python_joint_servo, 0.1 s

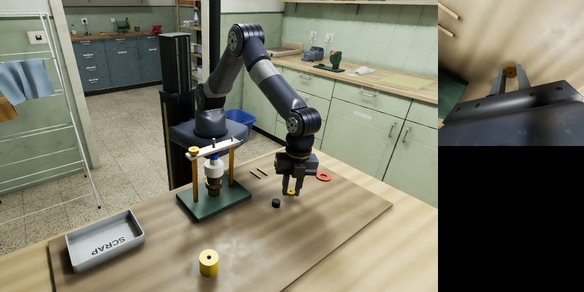R joints 20 50 64 0 66 30, 581 -190 861, 0 0 -100, 77 64 0, 25. Torso joints 436. Base. Camera 849 -804 1360, -59 65 -48, 73 68 1
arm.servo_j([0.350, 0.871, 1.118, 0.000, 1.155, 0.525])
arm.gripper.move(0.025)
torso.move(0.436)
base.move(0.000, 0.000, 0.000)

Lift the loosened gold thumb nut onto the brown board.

arm.servo_j([0.350, 0.885, 1.127, 0.001, 1.130, 0.530])
arm.gripper.move(0.017)
